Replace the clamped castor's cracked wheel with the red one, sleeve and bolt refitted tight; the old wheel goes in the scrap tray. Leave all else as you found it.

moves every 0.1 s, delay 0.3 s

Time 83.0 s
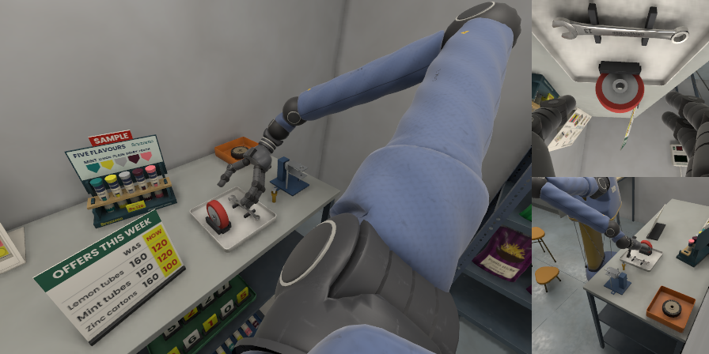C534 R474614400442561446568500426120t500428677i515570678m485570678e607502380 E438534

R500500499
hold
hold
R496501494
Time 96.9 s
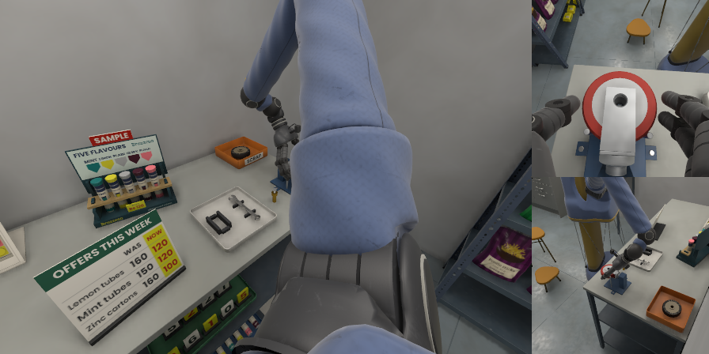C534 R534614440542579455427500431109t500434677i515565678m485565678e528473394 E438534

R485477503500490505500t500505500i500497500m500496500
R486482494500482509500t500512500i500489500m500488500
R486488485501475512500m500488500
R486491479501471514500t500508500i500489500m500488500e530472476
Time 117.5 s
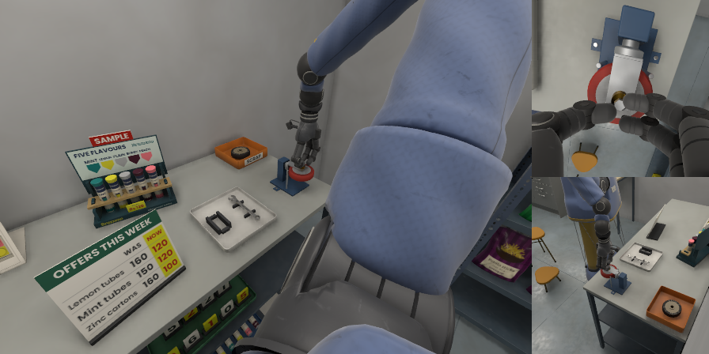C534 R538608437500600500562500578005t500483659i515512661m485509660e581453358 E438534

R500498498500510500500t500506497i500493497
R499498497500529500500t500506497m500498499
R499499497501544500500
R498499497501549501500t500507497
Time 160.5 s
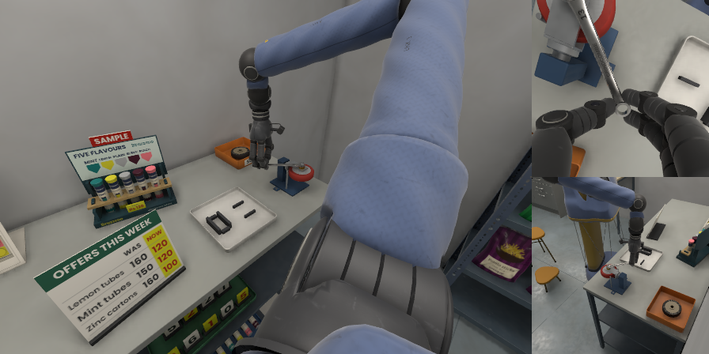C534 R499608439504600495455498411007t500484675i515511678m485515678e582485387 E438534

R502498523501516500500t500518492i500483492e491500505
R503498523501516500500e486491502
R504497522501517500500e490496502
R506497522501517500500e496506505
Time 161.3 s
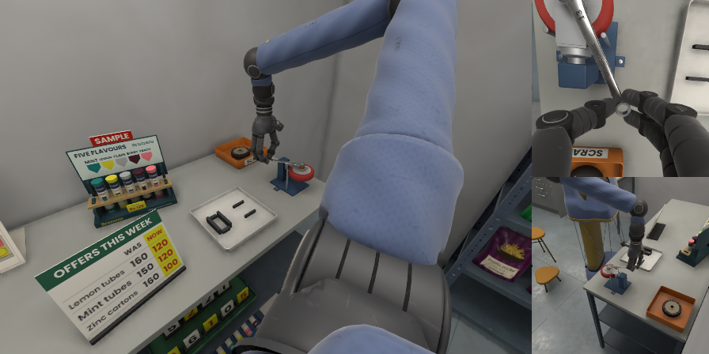C534 R501608451503600494429498430007t500484675i515511678m485515678e579485389 E438534

R513497520501517500500
R514497518501516500500
R510498513502510499500
Rt500519491i500484493
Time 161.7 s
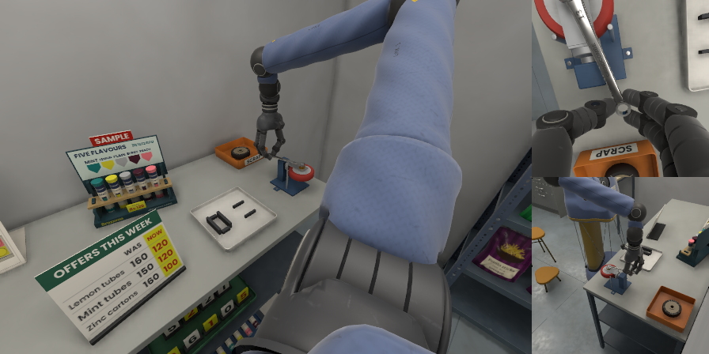C534 R506608460500600494412498453007t500484675i515511678m485515678e580488390 E438534

R501497504501500500500
hold
hold
R507497508502505500500e495494499
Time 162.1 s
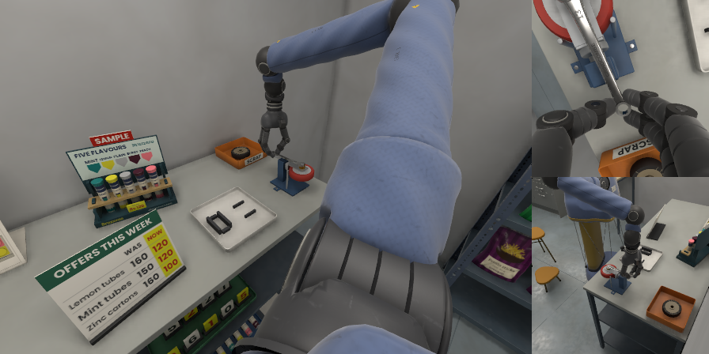C534 R510608464500600494406498467007t500484675i515512678m485515678e581491391 E438534

R513496512502511500500e493489497
R517496513501514500500e497495499
R518497512501514500500
R519497512501513499500
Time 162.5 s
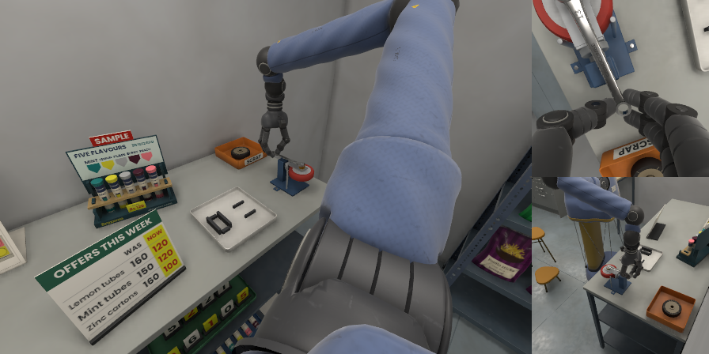C534 R510608465499600494405498469007t500485675i515512678m485516678e581489391 E438534

R518497511501512499500
R512497507501508499500
R507497504
hold
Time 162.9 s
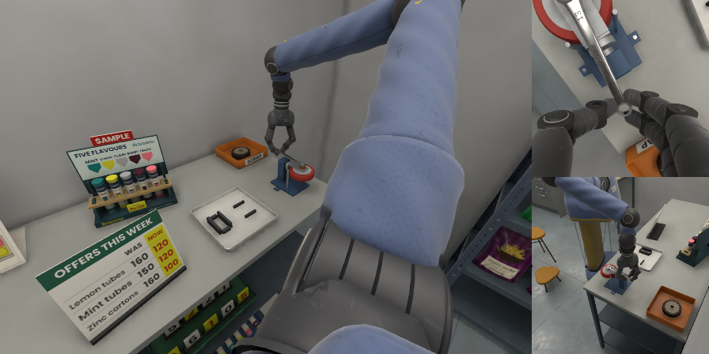C534 R517608470498600494401497489007t500486675i515513678m485517678e583489390 E438534

hold
R508498504501503499500
R511498505501506500500
R510497505
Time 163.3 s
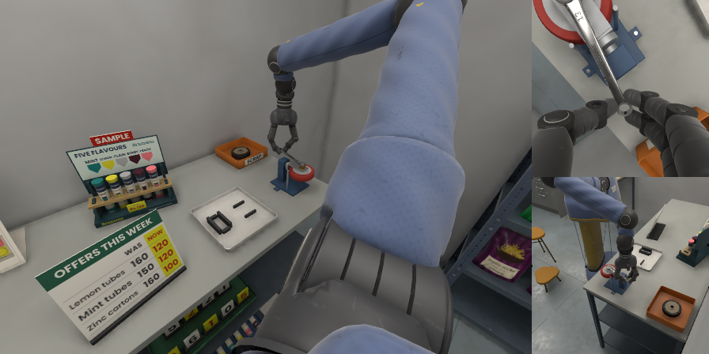C534 R519608471498600494400498496007t500486675i515513678m485517678e584490390 E438534

R507497503501502499500
hold
hold
R512497505501506499500
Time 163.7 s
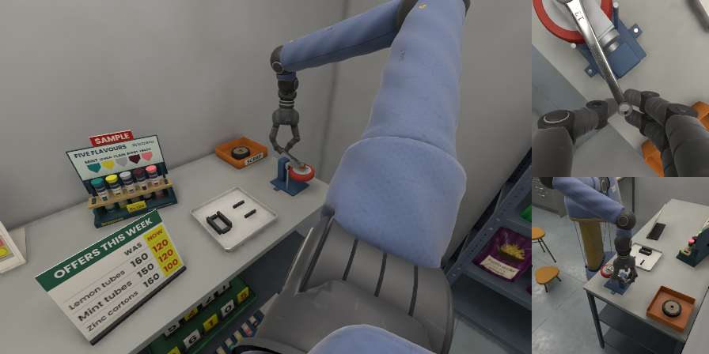C534 R520608472497600494400497501007t500486675i515513678m485517678e585490389 E438534

R518497507501510499500
R515498505501508499500
R509498503
hold
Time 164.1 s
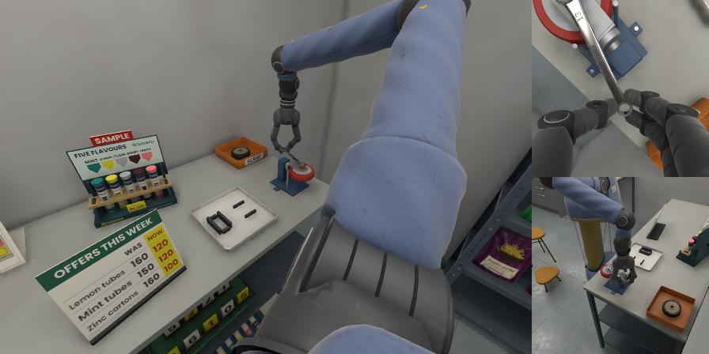C534 R523608473497600495400497507007t500486675i515513678m485517678e586491389 E438534

hold
R511497504501505499500
R516497505501509499500
R515497504501507499500
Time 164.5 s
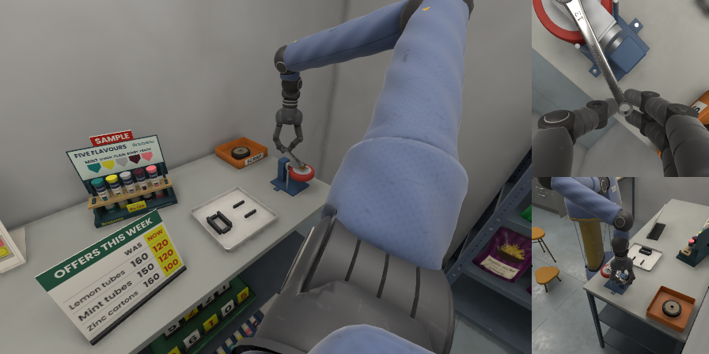C534 R524608473497600495401497512007t500486675i515514678m485518678e587492389 E438534

hold
hold
hold
R512497503501505499500
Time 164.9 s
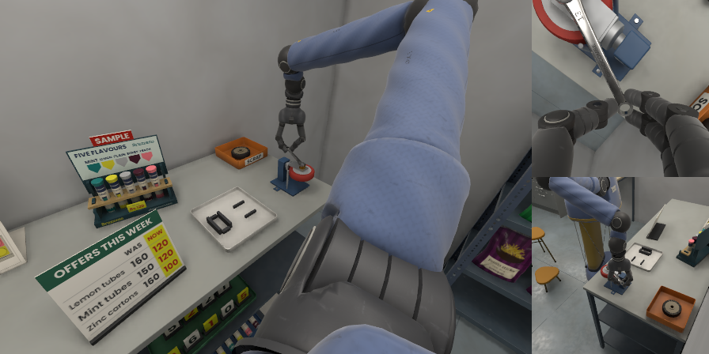C534 R527608474496600495402497520007t500487675i515514678m485518679e589492388 E438534

R517497504501509499500
R515497503500507499500
R510497502500503499500
hold
R506497501
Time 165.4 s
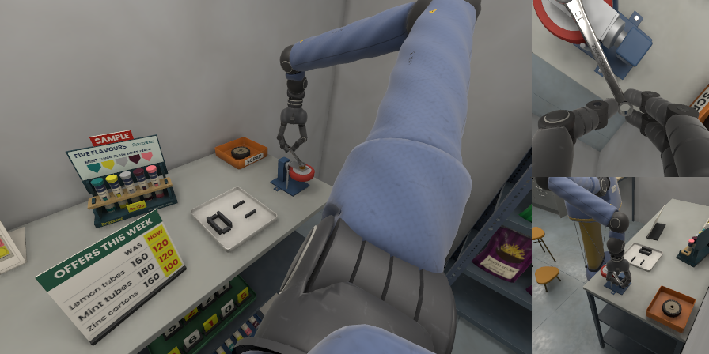C534 R529608475496600496404497526007t500487675i515514678m485518679e591493387 E438534

R507497501501501499500
R513497502501506499500
R518497502501509499500
R516497502501507499500
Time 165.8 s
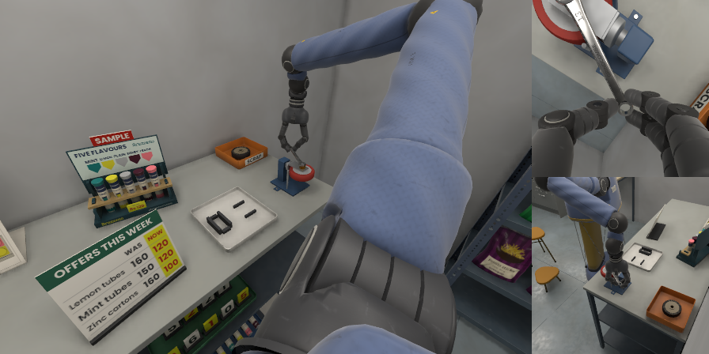C534 R530608475496600495404497529007t500487675i515514679m485518679e591493387 E438534

hold
Rt500511494i500477490
hold
R509498503501501498500
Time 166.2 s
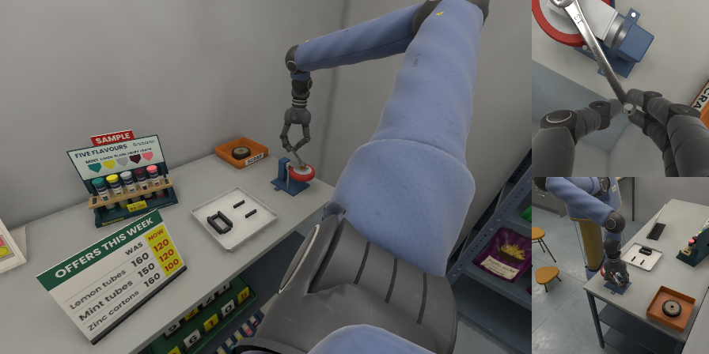C534 R533608475494600496407496536006t500491673i515518680m485522680e594494386 E438534

R502498502501495498500
R494498501501489498500
R488497499501486498500m500476491
R485497497500486499500i500479491
R489497497500490499500t500516492i500481492m500481492
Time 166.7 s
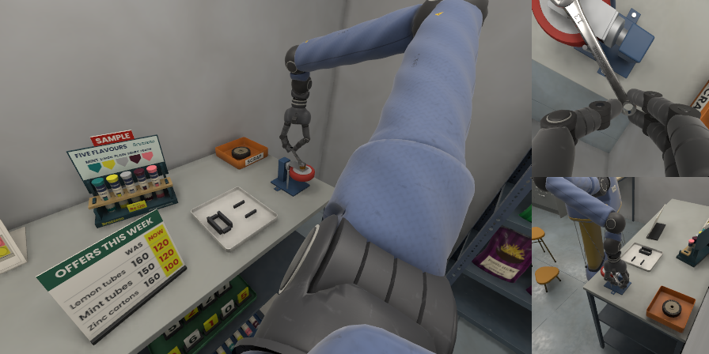C534 R532608475495600496406497533006t500491673i515517680m485522680e593494387 E438534

hold
hold
hold
hold
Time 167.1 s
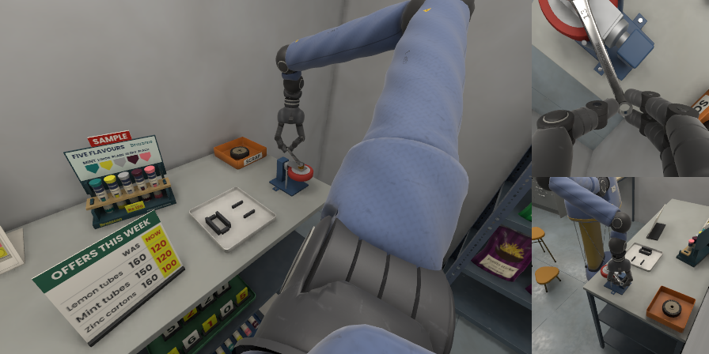C534 R526608474497600495401498515007t500487674i515514679m485517679e587492388 E438534

R500498498
R499498499
R499497502
R498497504t500517492i500483493m500482493
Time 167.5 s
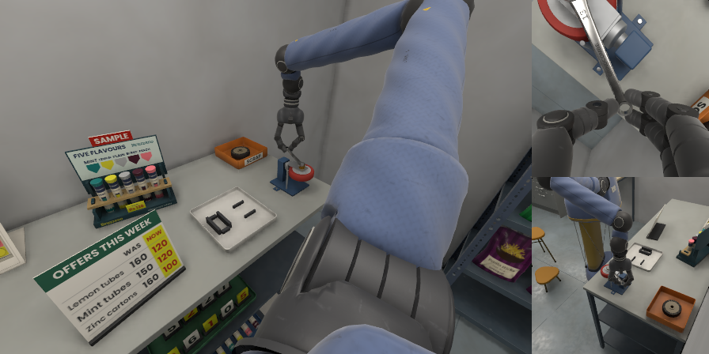C534 R526608474498600495401498514007t500487674i515514679m485517679e587492388 E438534

R498498504
R498498503
R499497503
R498497503
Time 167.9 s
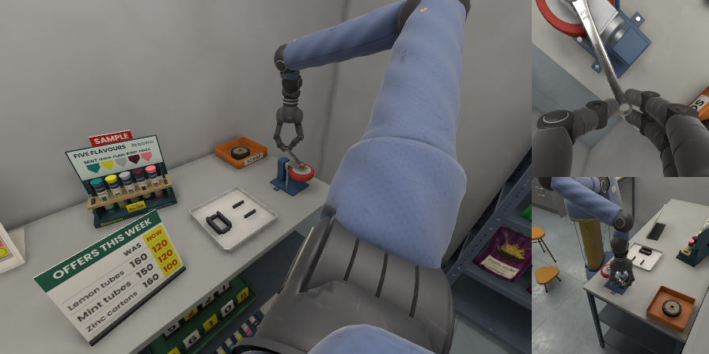C534 R525608475498600495401498514007t500487674i515514679m485517679e586492389 E438534

R498497504
R498497504
hold
hold
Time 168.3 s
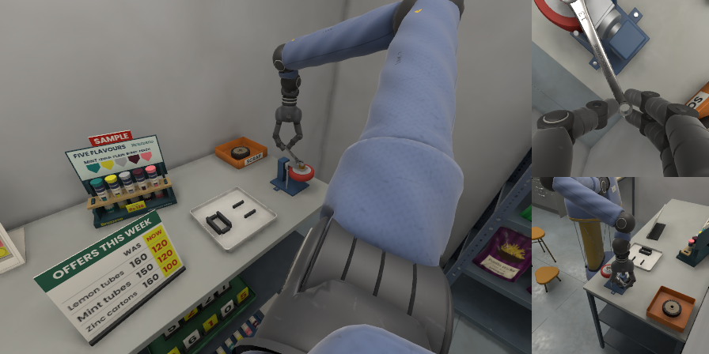C534 R524607478498600495401498514007t500487674i515514679m485518679e584492390 E438534

hold
R500498499
R500498499
R500495499e494498502
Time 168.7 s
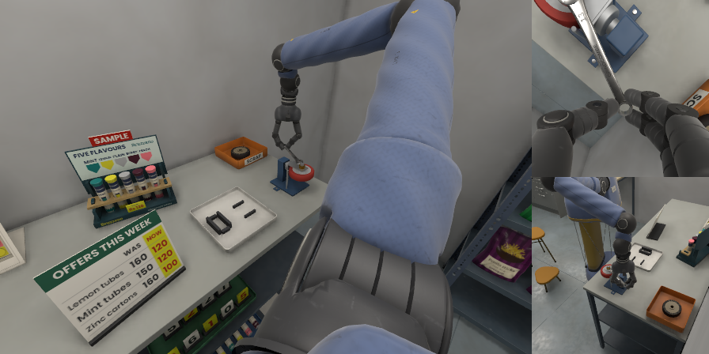C534 R523607479498600495401498514007t500487674i515514679m485518679e583492391 E438534

R501490498e492491499
R500484497500499500500e488483496
R499480496500497501500e487482496
R497483491500488500500t500518491i500484493m500483493
